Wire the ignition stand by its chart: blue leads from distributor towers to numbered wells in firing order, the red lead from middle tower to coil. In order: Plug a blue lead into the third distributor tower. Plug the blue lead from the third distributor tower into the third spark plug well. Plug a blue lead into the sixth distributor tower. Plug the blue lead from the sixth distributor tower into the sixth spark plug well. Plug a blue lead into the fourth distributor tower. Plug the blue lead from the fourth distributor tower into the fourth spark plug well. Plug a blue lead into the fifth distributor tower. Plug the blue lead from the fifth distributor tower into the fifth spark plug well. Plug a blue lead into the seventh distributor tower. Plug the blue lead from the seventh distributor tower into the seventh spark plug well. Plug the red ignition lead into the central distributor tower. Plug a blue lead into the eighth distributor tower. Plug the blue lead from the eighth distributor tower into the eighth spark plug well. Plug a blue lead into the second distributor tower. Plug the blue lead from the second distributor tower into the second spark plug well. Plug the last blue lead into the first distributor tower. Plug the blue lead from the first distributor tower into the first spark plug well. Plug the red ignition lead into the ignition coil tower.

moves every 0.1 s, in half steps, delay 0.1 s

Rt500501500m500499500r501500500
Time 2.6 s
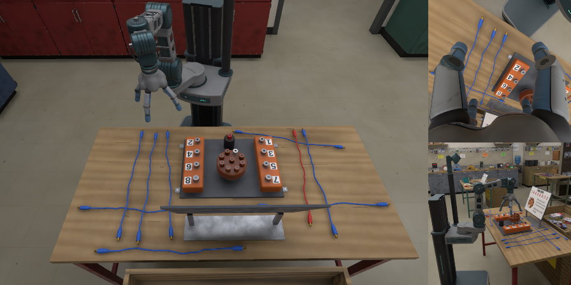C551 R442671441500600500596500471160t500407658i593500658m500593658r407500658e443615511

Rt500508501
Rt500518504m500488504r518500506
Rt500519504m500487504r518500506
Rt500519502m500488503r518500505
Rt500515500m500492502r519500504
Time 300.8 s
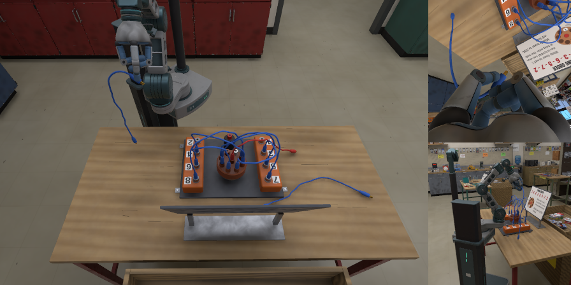C551 R436622420499586448528451418009t500488659i485500629m500516658r523500597e438617507

R499500501499498501500 B462497579
B462497578
B462497577
B464497574
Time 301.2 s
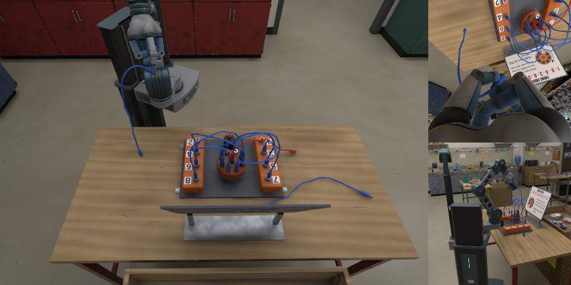C551 R447622433513585450550451429009t500488659i485500629m500516658r523500597e427617516

B466497570
B468498564
B471498558
B475498552
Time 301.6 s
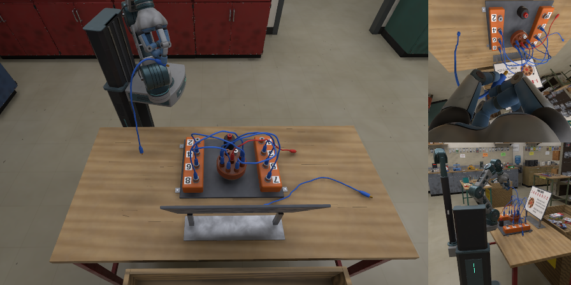C551 R453622444522585453563451440009t500488659i485500629m500516658r523500597e415617522

B478499545
R501500499 B482499535
B487499527
B492499518
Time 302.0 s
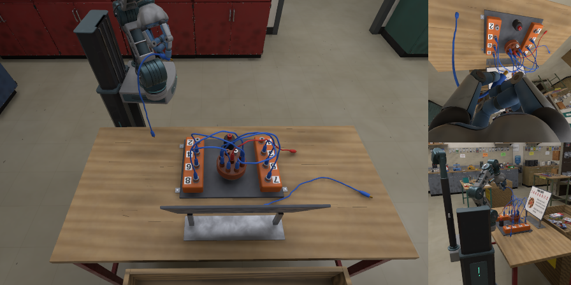C551 R455622453530585457572451451009t500488659i485500629m500516658r523500597e407617524

R501500499501502501500 B496499508
hold
R500500500500500500500
hold
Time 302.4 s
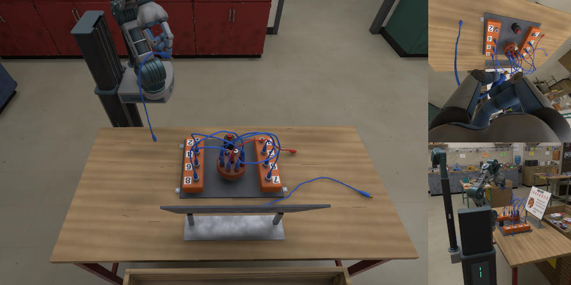C551 R455622455530586459573451453009t500488659i485500629m500516658r523500597e405616524

hold
hold
B500500500
hold
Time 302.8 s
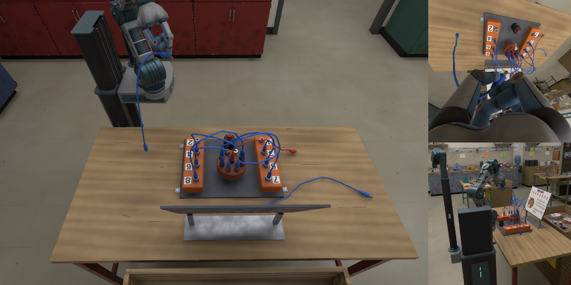C551 R455622455531586459573451453009t500488659i485500629m500516658r523500597e405617524

hold
hold
hold
hold
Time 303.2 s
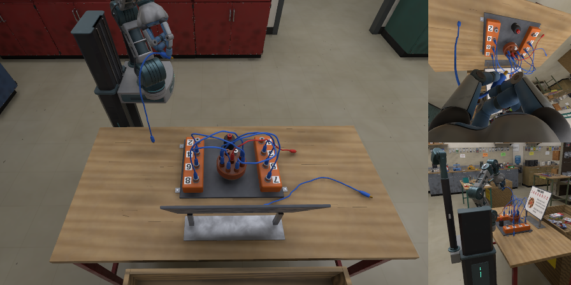C551 R455622455531586459573451453009t500488659i485500629m500516658r523500597e405617524

hold
hold
hold
hold
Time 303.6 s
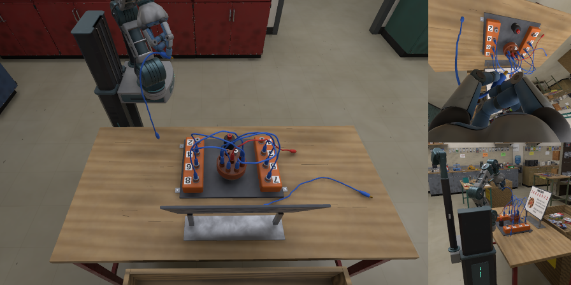C551 R455622455531586459573451453009t500488659i485500629m500516658r523500597e405617524

hold
hold
hold
hold
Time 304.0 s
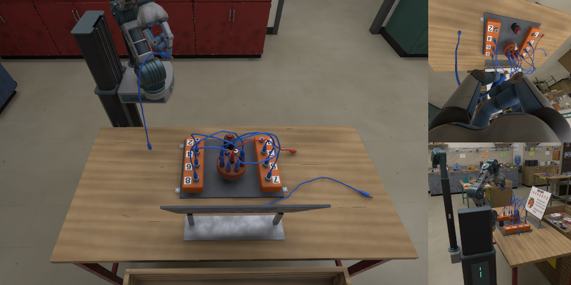C551 R455622455531586459573451453009t500488659i485500629m500516658r523500597e405617524

hold
hold
hold
hold
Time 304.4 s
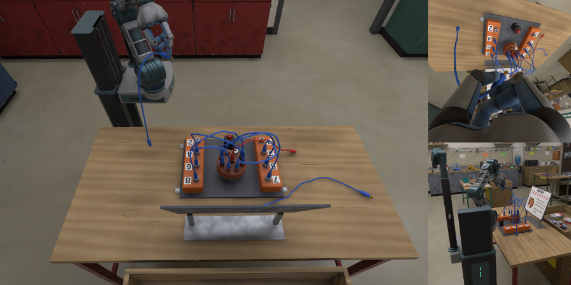C551 R455622455531586459573451453009t500488659i485500629m500516658r523500597e405617524

hold
hold
hold
hold
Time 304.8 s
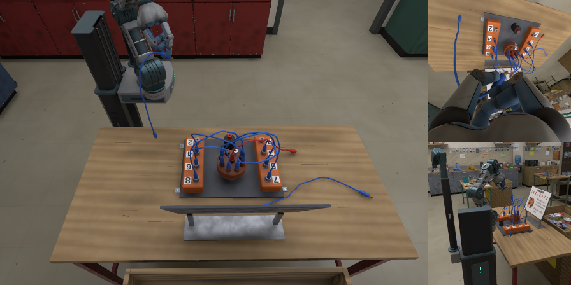C551 R455622455531586459573451453009t500488659i485500629m500516658r523500597e405617524

hold
hold
hold
hold
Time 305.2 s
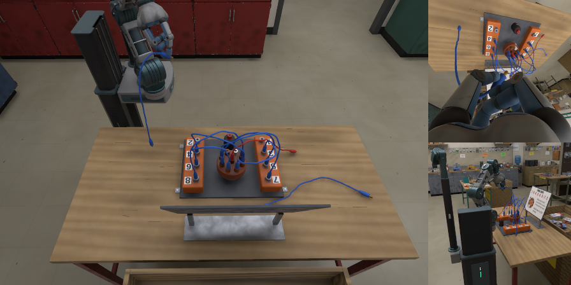C551 R455622455531586459573451453009t500488659i485500629m500516658r523500597e405617524

hold
hold
hold
hold
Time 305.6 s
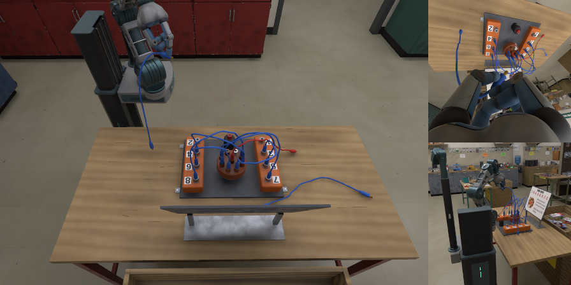C551 R455622455531586459573451453009t500488659i485500629m500516658r523500597e405617524

hold
hold
hold
hold
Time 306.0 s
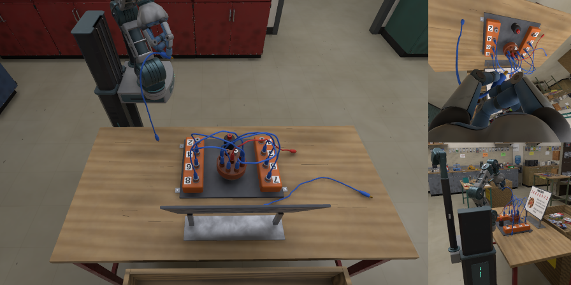C551 R455622455531586459573451453009t500488659i485500629m500516658r523500597e405617524

hold
hold
hold
hold
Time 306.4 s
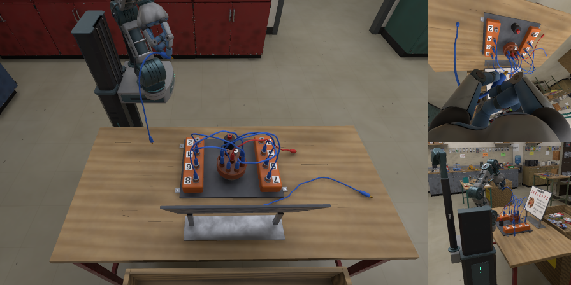C551 R455622455531586459573451453009t500488659i485500629m500516658r523500597e405617524

R496502499
R473518490
R446536481497502503500
R438558472493506504500
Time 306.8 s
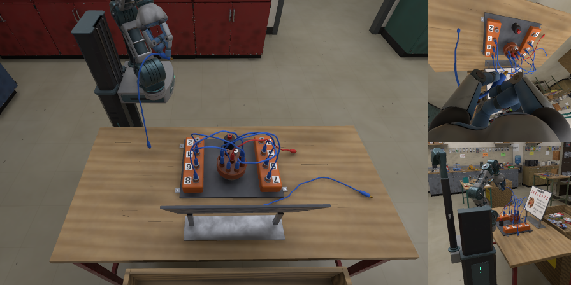C551 R454624454531586459573451453009t500488659i485500629m500516658r523500597e403617524

R450574468489512506500
R481584468483514509500
R510588470482516510500
R538582478482514510500e629528582
